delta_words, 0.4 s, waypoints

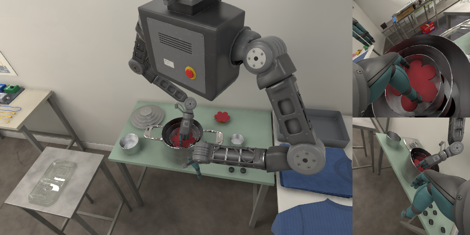R -14 956 593, 6 99 -16, -31 17 93, 79, tips 15 0 124, 21 93 125, 4 94 126, -12 94 122. L -76 1069 873, -10 100 0, 23 2 97, 63, tips 15 6 124, 15 -99 125, 6 -45 62, -10 -43 56. Base. Camera 1171, -8 71 70, 99 11 0

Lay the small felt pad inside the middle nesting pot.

R away 1 tipaway 0 close 1t500500500i500500500m500500500r500500500 L down 59 near 2 tipaway 0 close 14t500487502i500513502m500500500r500501500 B500500500
